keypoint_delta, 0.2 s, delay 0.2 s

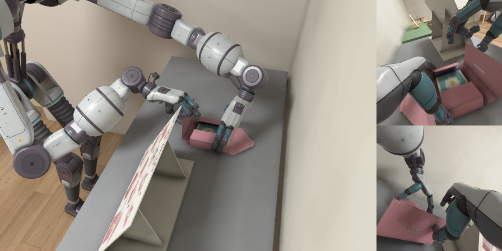R -11 769 824, 49 81 -32, 68 -59 -43, 40, tips 22 16 145, 22 99 146, 8 54 93. L 111 856 844, -31 94 12, 29 -3 96, 119, tips 22 15 149, 29 -142 145, 5 -131 154. Base. Camera 886, -1 69 72, 100 2 0

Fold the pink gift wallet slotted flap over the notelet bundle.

R500500500500501499500501499t500500500i500500500m500500500 L501501503493505491500495489t501500500i500500501m499500500
